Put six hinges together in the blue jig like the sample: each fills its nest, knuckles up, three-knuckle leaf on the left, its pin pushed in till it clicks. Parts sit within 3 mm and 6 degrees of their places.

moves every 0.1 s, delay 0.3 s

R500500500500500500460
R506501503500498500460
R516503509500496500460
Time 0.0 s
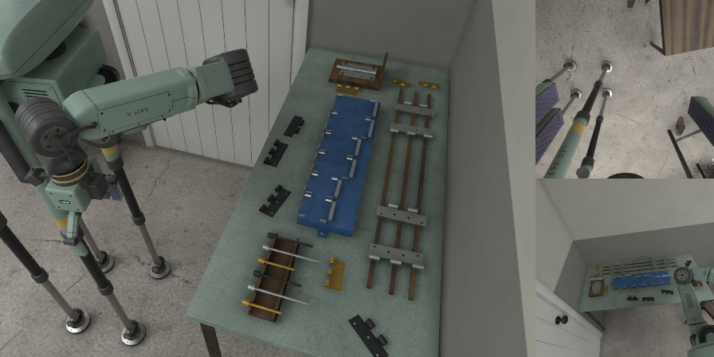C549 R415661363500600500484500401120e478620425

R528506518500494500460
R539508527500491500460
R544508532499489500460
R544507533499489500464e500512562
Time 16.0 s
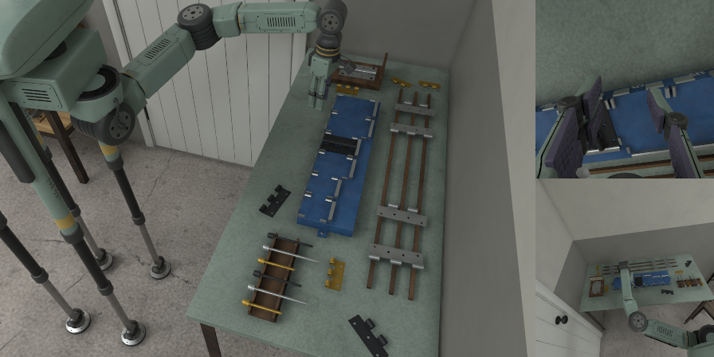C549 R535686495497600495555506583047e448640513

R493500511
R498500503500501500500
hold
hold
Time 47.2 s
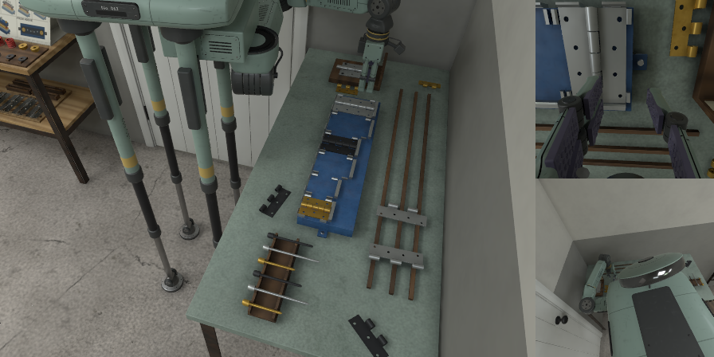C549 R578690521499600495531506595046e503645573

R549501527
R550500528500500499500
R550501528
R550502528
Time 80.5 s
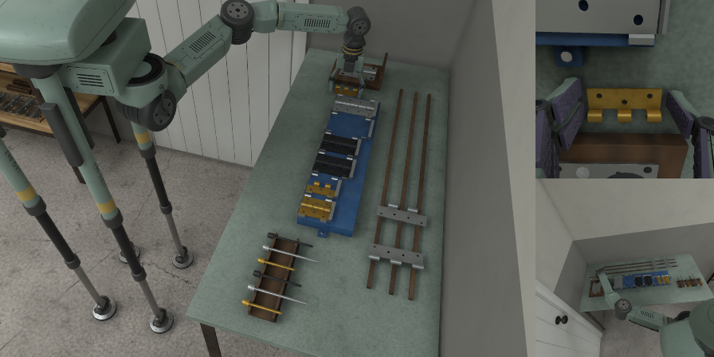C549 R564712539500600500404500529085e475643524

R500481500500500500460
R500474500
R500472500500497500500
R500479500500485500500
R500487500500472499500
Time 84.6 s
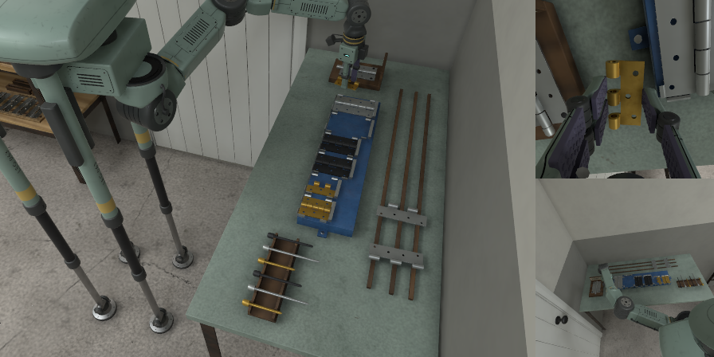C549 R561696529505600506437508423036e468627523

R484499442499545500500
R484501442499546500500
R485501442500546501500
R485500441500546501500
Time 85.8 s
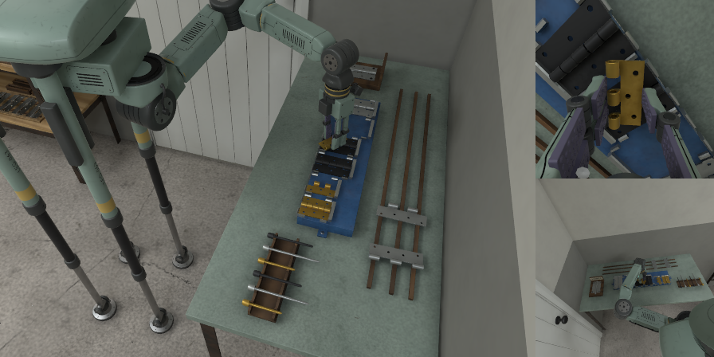C549 R542696459504600494452507587036e471632524

R489507459499535500500
R492510472499525500500
R496507487499513500500
hold
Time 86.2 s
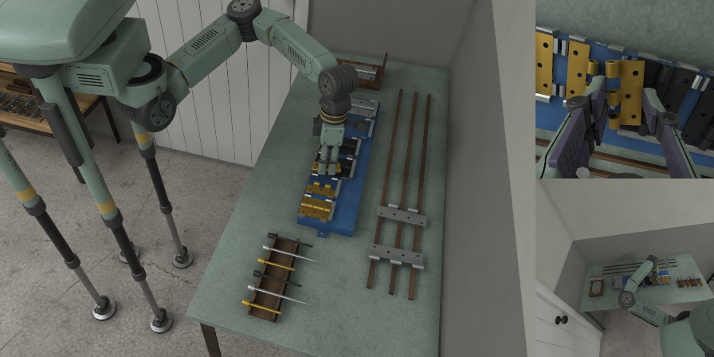C549 R535697435499600493515507599036e483636515

R500500500500500500500
hold
hold
R500501501
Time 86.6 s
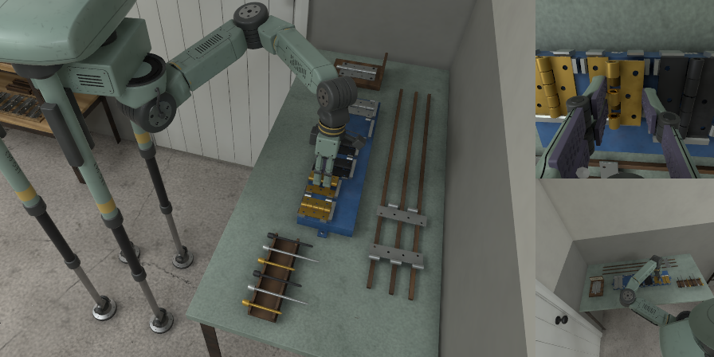C549 R534699430498600493531507595036e487639511

R500502501
R501504500
R501504499
R500505500
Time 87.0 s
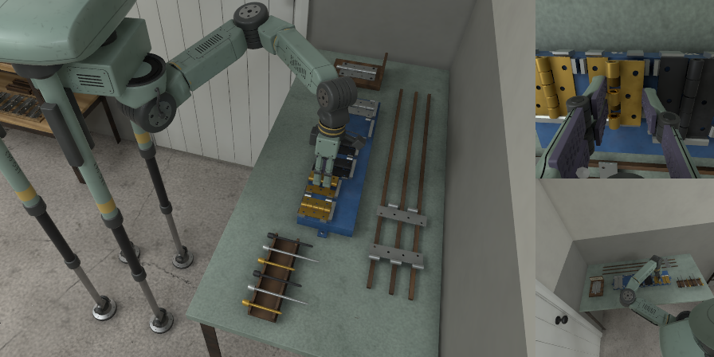C549 R534700430498600493531507595036e487639511

R499506500
R500506500
R500504500
R500502500
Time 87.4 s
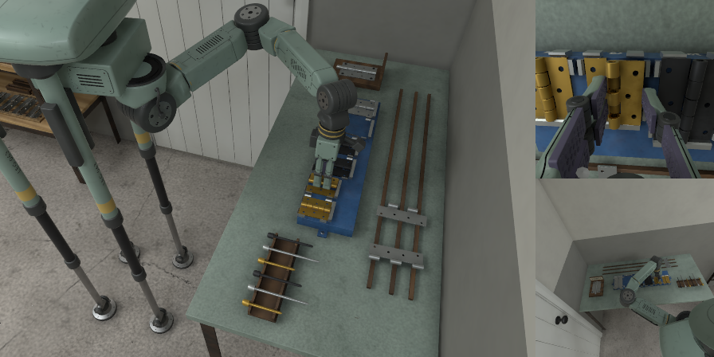C549 R534702430498600493531507595036e488640511

R500502500500500500510
R500501500500500500506
hold
hold
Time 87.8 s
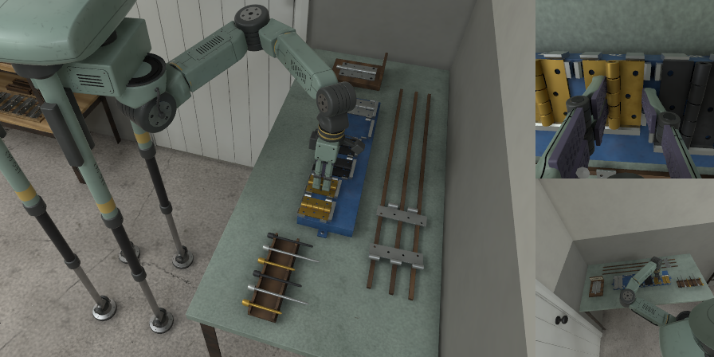C549 R534703430498600493530507595036e488641511

hold
hold
R500492500
R499485498500502500477
R494482487500515500500
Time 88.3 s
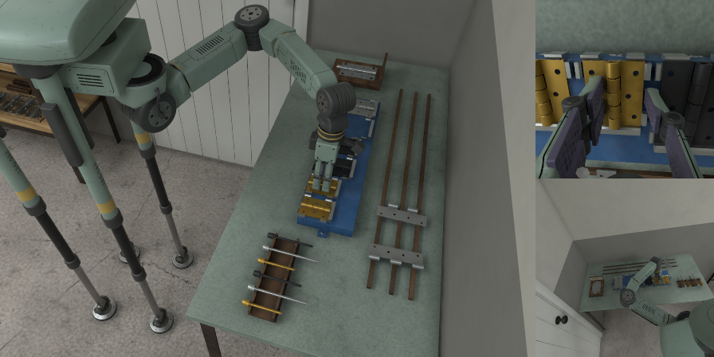C549 R534703430498600493530507595042e488641511

R489485475500529500500
R485491465501538500500
R482496461501540500500
R481499459500541499500
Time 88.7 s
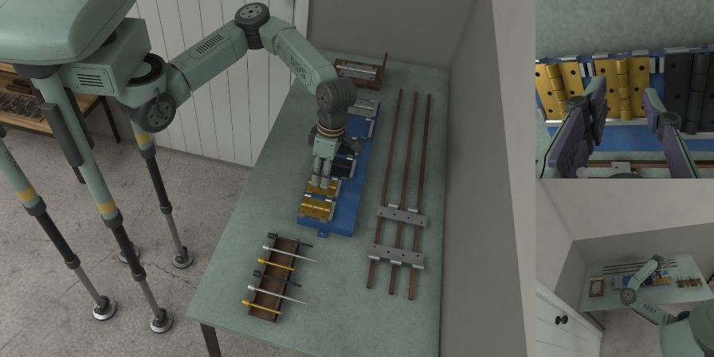C549 R532697427497600494544507589034e488639510

R481500460500542499500
R482500460500541499500
R482500459500541500500
R482500460500540499500
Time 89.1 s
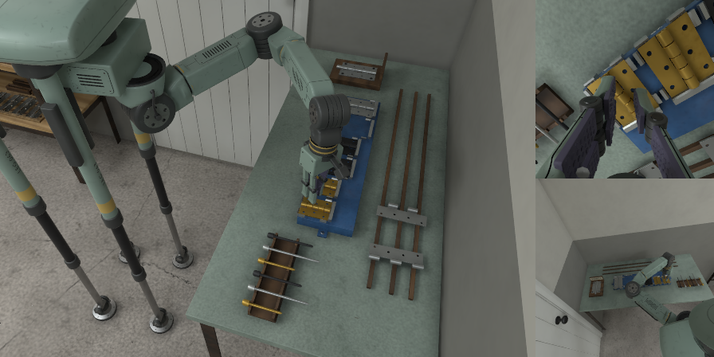C549 R524696408496600497590505543019e499640496

R482500460500541499500
R481500459500542499500
R482500460500540499500
R481500459499541499500
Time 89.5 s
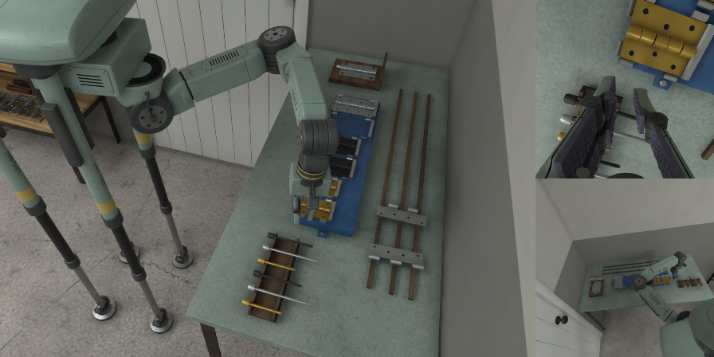C549 R517696393496600500600504491019e504641484

R482500460499541499500
R482500460499541500500
R482500459499541500500
R481500459498541500500
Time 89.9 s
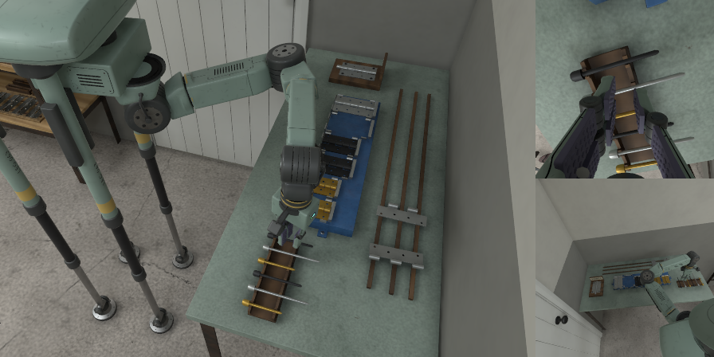C549 R509696376498600502577503436019e509642467

R481500460498541500500
R481502459498542500500
R483504461499540499500
R487506471499531499500
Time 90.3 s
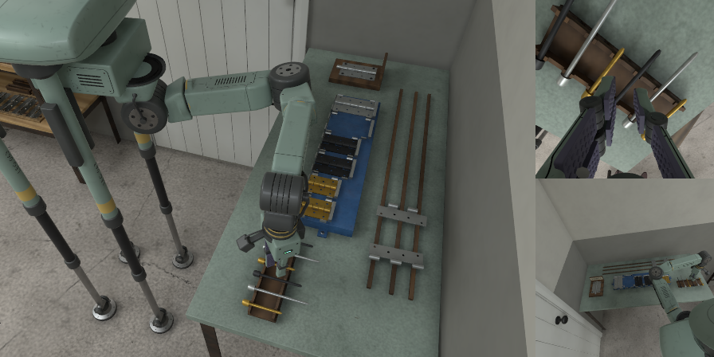C549 R500696357499600501520502402019e510645445

R491507481499522500500
R496506492499511500500
R499503497499504500500
hold
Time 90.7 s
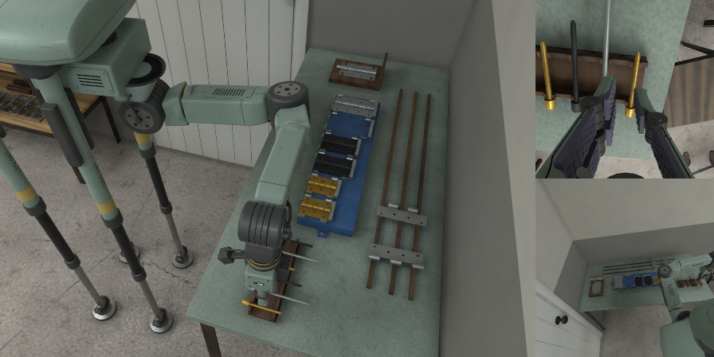C549 R494698344500600501476501403019e509647433

hold
R500507500
R501514499
R501517499
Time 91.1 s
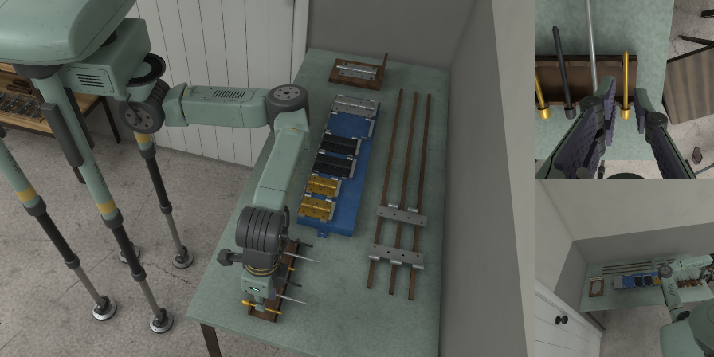C549 R494699343500600500469500405019e508648432

R500514499
R500510500
R500507500
hold
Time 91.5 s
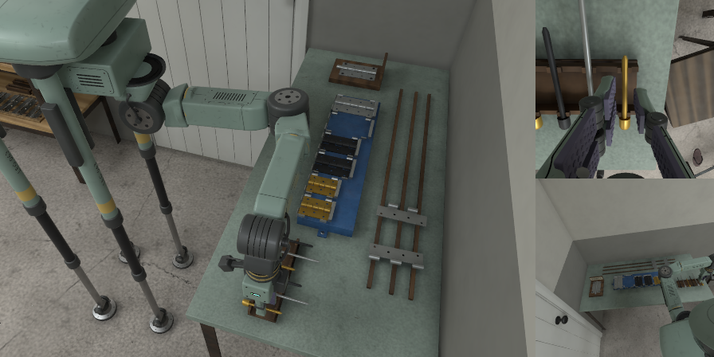C549 R494704343500600500469500405019e509650432

R500501500
hold
R500500500500501500482
hold
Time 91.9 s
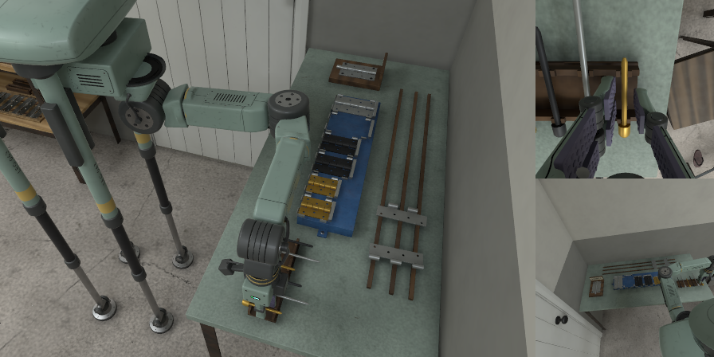C549 R494707343500600500470500405019e509652432

hold
hold
hold
hold
hold
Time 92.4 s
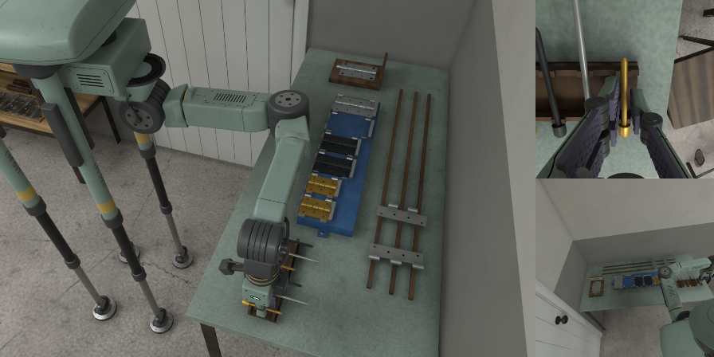C549 R494707343500600500469500405008e509652432

hold
hold
hold
R500489499
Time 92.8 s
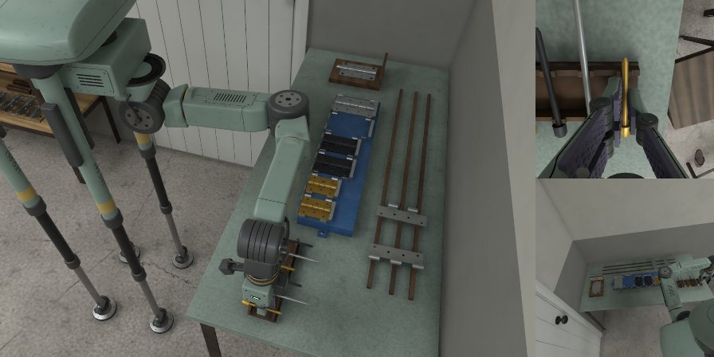C549 R494707343500600500469500405005e509652432

R501479502e500494502
R503475514
R505478529
R508485542
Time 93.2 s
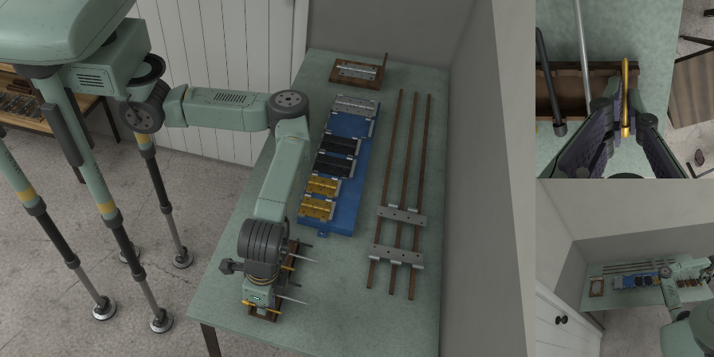C549 R494705343500600500469500405005e509651432

R509493548
R510498550
R510500552
R510500551501499501500
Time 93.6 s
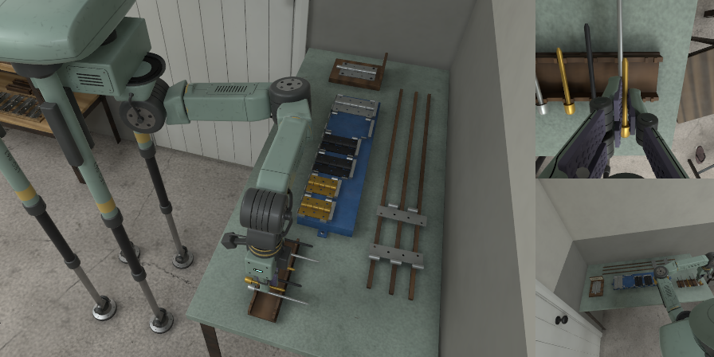C549 R496696356501600499469499405005e511648447

R510500551
R510500551e488490552
R510501551e484487552
R510500552
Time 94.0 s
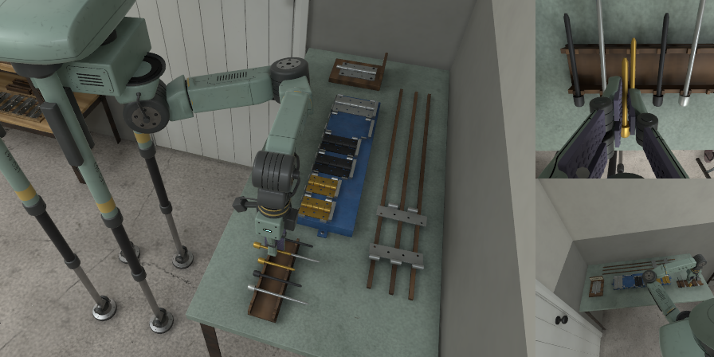C549 R500696375500600499469499405005e511649464

R509500551
R510500551
R510500550
R510500551
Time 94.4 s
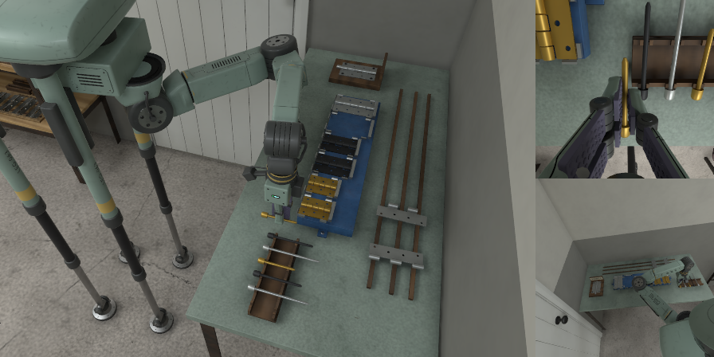C549 R504696396500600499469499405005e505646486

R509502550e467491541
R509507546e467491537
R508513540
R505518523
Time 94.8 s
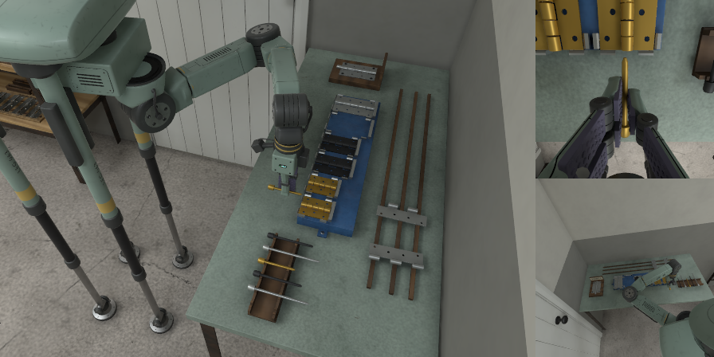C549 R509696418500600499469499405005e494649506

R502519508
R500512500
hold
R500500500
